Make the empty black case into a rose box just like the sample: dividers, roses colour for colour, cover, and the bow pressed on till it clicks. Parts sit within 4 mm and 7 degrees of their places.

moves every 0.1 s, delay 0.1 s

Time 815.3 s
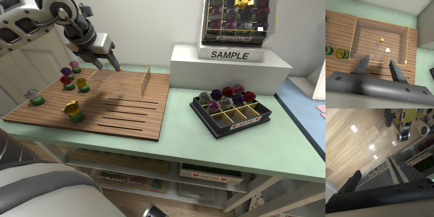C543 R600565219500600500415500553110e606542155 L450553361509587549598500481057e389529297 E532542

L452506523500496500500e490504482
L452506522500496500500e493502486
L452507522500496500500e495501489
L452507522501495500500e496501493
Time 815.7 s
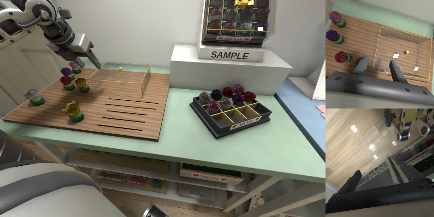C543 R600565219500600500415500553110e606542155 L428556371507587549599500487057e385531289 E532542

L452507522501495500500e499501497
L452506522500496501500
L452507522500497501500
L455506522501497500500
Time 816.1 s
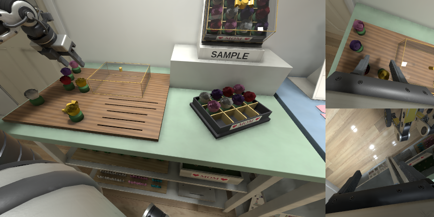C543 R600565219500600500415500553110e606542155 L407559381503587549600500493057e385531287 E532542

L460505520
L466505516500499500500
L476503512
L486502507
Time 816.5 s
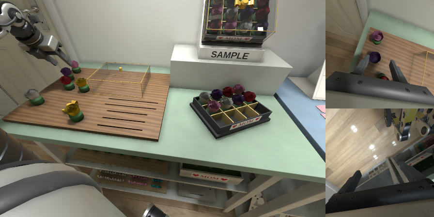C543 R600565219500600500415500553110e606542155 L389561388503587550600499495057e386530290 E532542

L494501504
L498500501
hold
hold
hold
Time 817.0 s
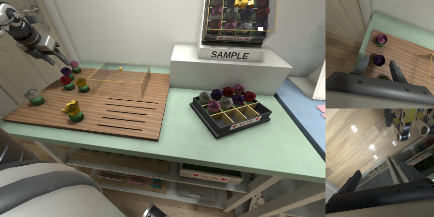C543 R600565219500600500415500553110e606542155 L387561390503587550600500495057e387530292 E532542

L500507501500501500500
L501515501500503500500
L501518501500504500500
L501517500500504500500
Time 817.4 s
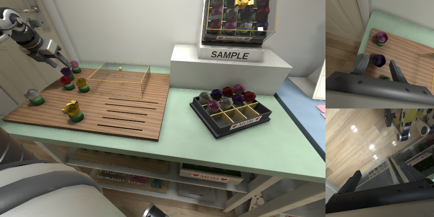C543 R600565219500600500415500553110e606542155 L387566390504587550600500492057e387530292 E532542

L500515500
L500511500
L500506500
hold
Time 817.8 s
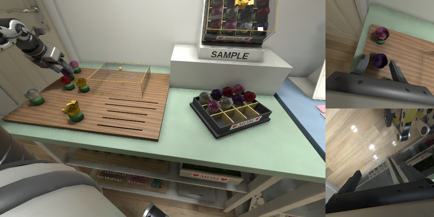C543 R600565219500600500415500553110e606542155 L387571390505587549599500490057e387530291 E532542

hold
L500500500500500500460
L500499500500500500460
L500500500500500500460
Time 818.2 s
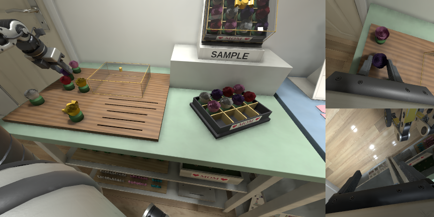C543 R600565219500600500415500553110e606542155 L387572390505587550599500490040e387530291 E532542

L500500500
hold
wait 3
L500491500
L501481500
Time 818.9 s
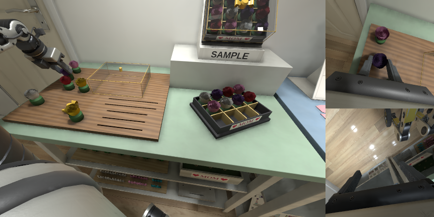C543 R600565219500600500415500553110e606542155 L387571390505587549599500490039e387530291 E532542

L506476498
L513475496
L526475492500501501500e499502500
L539476489e499502499
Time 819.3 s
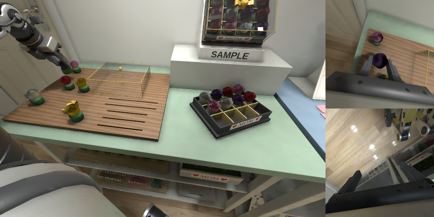C543 R600565219500600500415500553110e606542155 L391561389505587550599500490039e387530291 E532542

L545478486500502500500e499501500
L548481485500503499500e501500503
L549484485500503499500
L550486485499503500500
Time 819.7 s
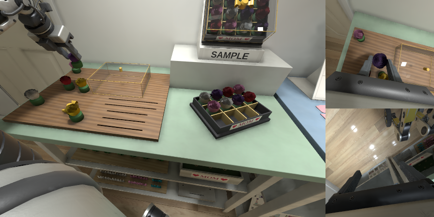C543 R600565219500600500415500553110e606542155 L412551383506586550599500487039e387530291 E532542

L551489485499503500500
L552492485499503500500
L551493484500503499500
L551494484500503499500
